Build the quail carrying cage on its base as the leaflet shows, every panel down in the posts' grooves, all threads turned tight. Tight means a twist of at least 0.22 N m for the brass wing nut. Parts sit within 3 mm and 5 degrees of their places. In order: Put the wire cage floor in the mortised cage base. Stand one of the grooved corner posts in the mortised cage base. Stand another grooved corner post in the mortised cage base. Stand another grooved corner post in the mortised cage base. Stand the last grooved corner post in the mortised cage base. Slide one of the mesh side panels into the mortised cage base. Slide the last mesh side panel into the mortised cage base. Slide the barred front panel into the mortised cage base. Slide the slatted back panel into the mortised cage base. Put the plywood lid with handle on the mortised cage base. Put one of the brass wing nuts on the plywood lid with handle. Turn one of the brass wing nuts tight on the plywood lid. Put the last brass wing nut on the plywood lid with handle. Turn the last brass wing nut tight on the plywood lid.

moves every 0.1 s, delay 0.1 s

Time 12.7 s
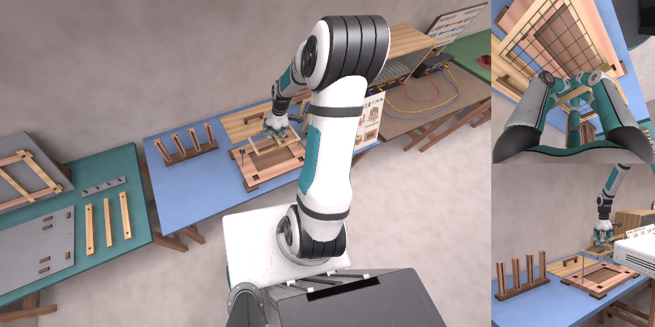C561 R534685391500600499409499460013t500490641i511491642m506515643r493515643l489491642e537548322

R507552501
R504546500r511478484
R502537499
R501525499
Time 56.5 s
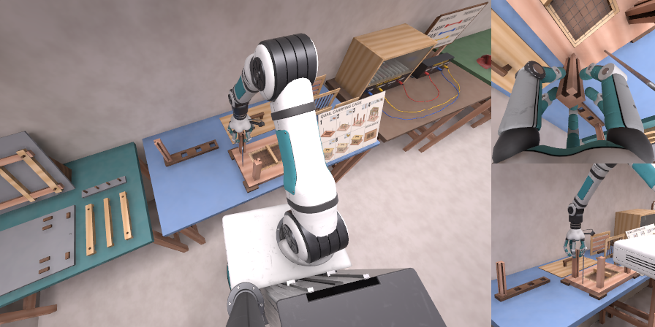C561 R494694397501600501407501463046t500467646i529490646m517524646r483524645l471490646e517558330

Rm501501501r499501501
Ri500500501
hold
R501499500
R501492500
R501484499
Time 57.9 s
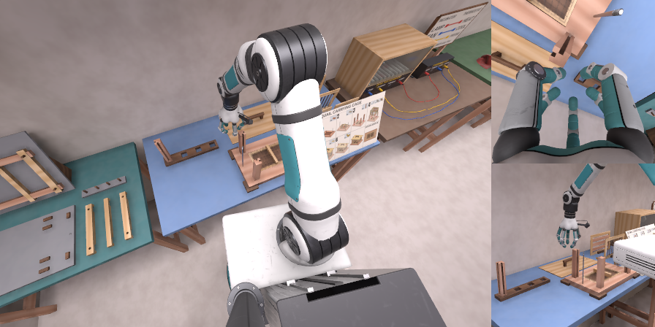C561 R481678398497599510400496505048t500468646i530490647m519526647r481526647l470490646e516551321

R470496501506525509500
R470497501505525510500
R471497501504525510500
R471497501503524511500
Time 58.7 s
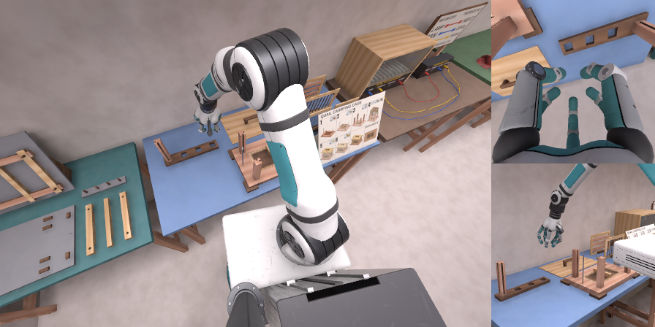C561 R454674400483595527437468571048t500468646i530490647m519526647r481526647l470490646e508551317

R469498501495524509500
R469499500494525509500
R469499501494525509500
R469500500493524509500
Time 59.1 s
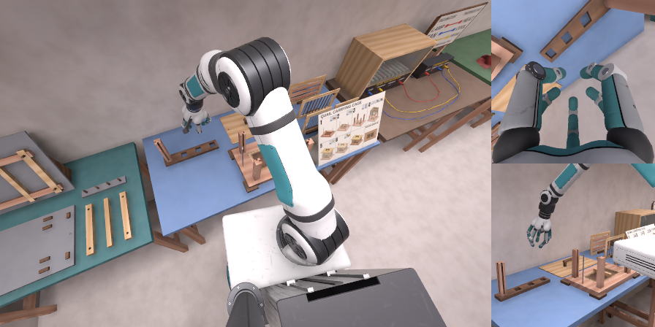C561 R439673401480594527473468591048t500468646i530490647m519526647r481526647l470490646e503554318

R469500500492524507500
R469500499491525505500
R469501497490525503500
R470501496490524502500
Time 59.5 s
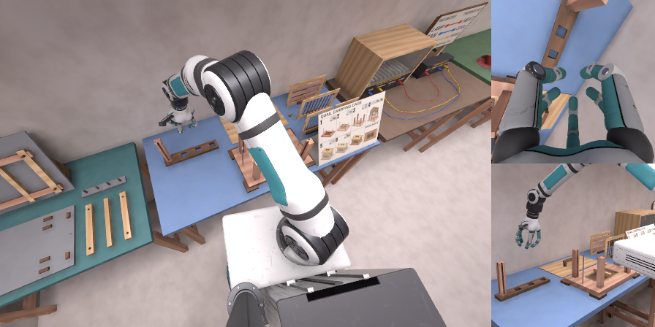C561 R425673401481596522512480597048t500468646i530490647m519526647r481526647l470490646e495561320

R470502495490524501500
R471503494490525500500
R471504491490525499500
R472505488491525498500
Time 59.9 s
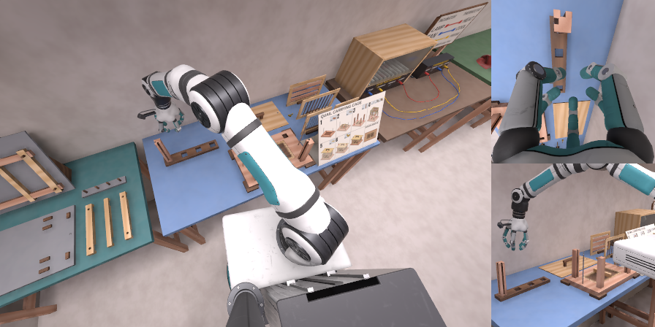C561 R411674398488598513548495588048t500468646i530490647m519526647r481526647l470490646e486572323

R473506485492526497500
R474507484493527497500
R476507482494526497500
R479507482496523497500
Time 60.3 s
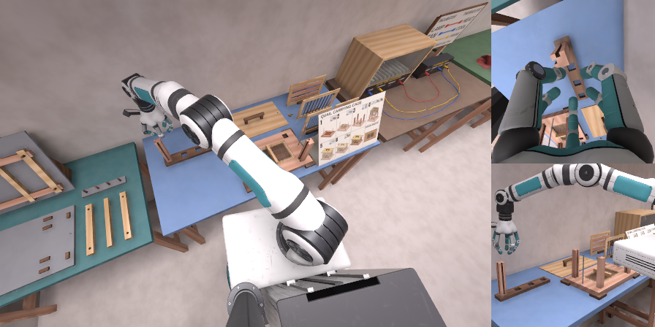C561 R399677392496600504579501561048t500468646i530490647m519526647r481526647l470490646e477588324

R485506486497518498500
R491505490498512499500
R497502495500506500500
R500501498500502500500
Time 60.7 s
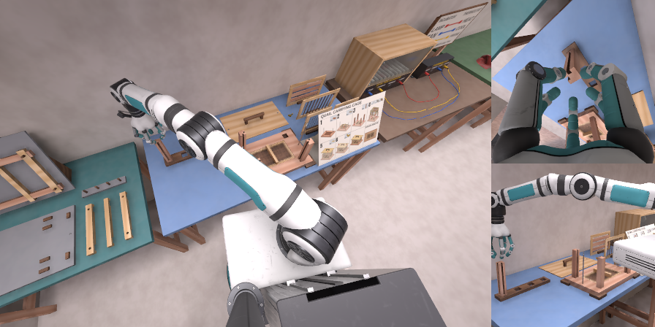C561 R393680386500600500591500541048t500468646i530490647m519526647r481526647l470490646e472600323

R501499499
hold
hold
hold
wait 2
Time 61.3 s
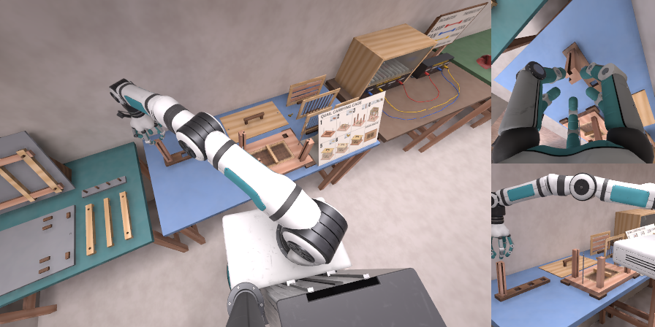C561 R393679386500600500592500540048t500468646i530490647m519526647r481526647l470490646e471601323

hold
R502500499
hold
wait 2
R502514500t500497500i503499500m502503500r498502500l497499500
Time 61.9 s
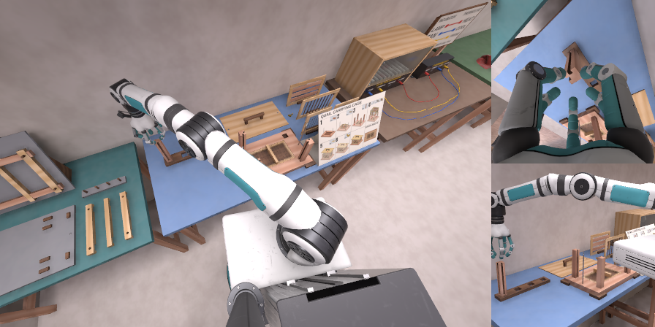C561 R393679386500600500592500540048t500468646i530490647m519526647r481526647l470490646e472600323

R503527501
R503531501
R502527499
R502520499
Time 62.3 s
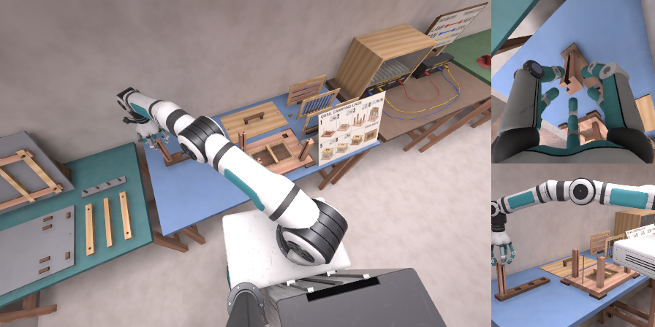C561 R393690387500600500592500540054t500465646i533489647m521528647r480528647l467489646e471605324

R502514499
R501507500
hold
hold
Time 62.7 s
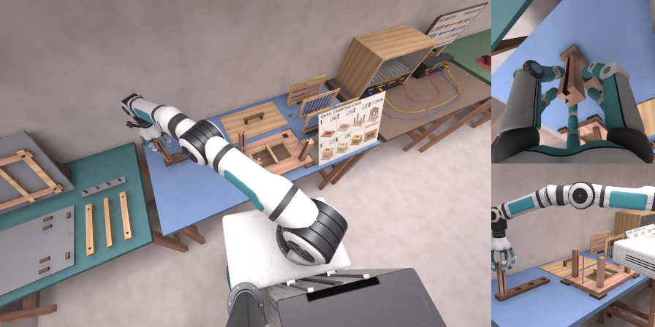C561 R393695387500600500592500540054t500465646i533489647m521529647r479528647l467489646e471608324

hold
Rt500503500i496501500m498497500r502497500l503501500
Rt500506500i493502500m496494500r504494500l506502500
Rt500509500i490503500m494492500r506492500l509503500
Rt500511501i489504500m493491500r507491500l511503501
Rt500511500i489504499m493490499r507491499l511504500
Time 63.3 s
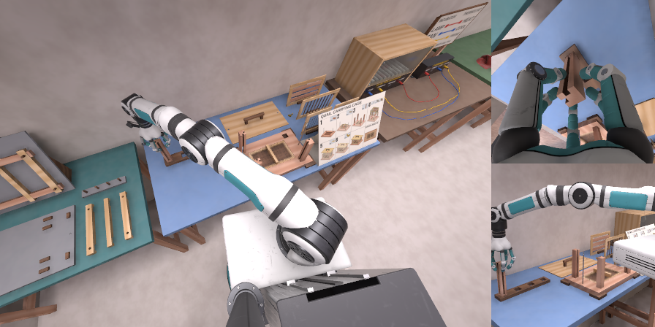C561 R393695387500600500592500540044t500470646i528491647m518524647r483524647l471491646e471608324

Rt500505500i494502500m497495500r503495500l505502500
Rt500500499i498501499m500499499r500499499
Rt500510495i487504493m493489493r507489493l513504493
Rt500518490i476508485m486480486r514480486l524507486
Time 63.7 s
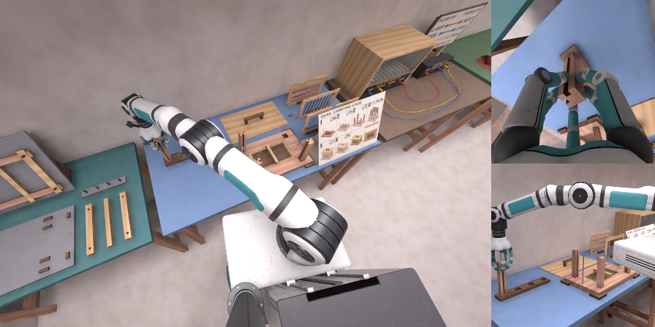C561 R393695387500600500592500540031t500476647i522493648m513519647r487519647l478493648e471608324

Rt500525486i469510478m481474479r519474479l532510478
Rm485475482r515476482l530506480
Rt500525485i470510478m490476483r511477483
Rt500524486m492476484r508477485l529505480
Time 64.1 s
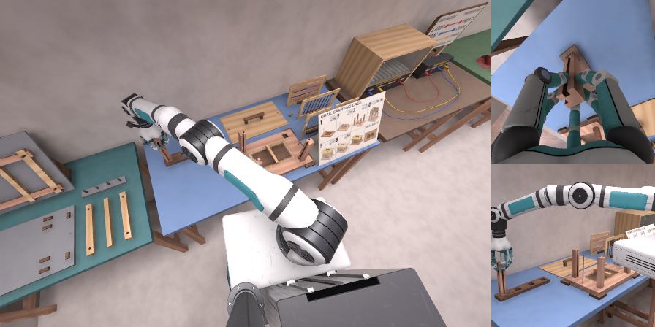C561 R393695387500600500592500540022t500478646i519494646m507516644r494516644l481496646e471608324

Rr507476485
hold
R502495499m493475485r506476485l529504480
R502486499
R503481500i469509478m494475484r506476485
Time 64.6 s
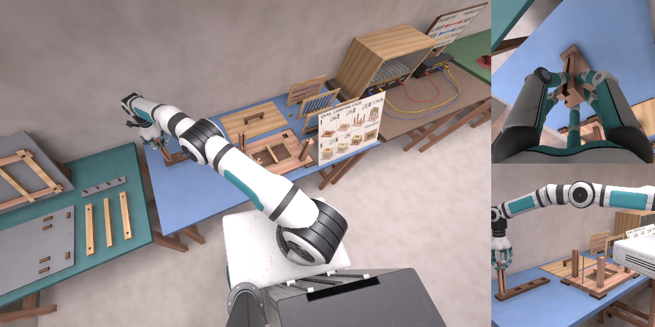C561 R394694387500600500592500540022t500478646i519494646m507516644r493515644l481495646e471608324

R507482502m495475485r505476486l530505480
R517486508
R531488516t500525485m496475485r504476486l530505479
R542490521
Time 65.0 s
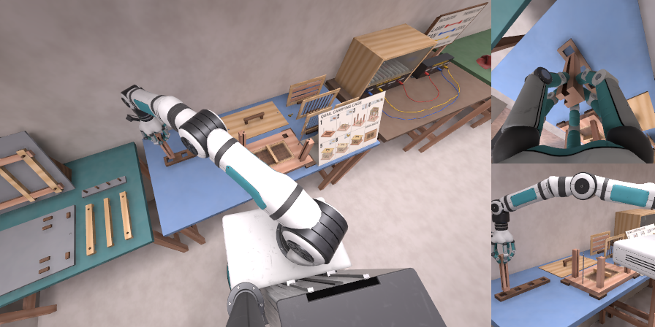C561 R399687390500600500592500540022t500477647i519494646m507515644r493515644l481495646e473600325

R548491523i469510477m497475486r503476487
R549493523
R549494523m498475486r502476487
R550495522
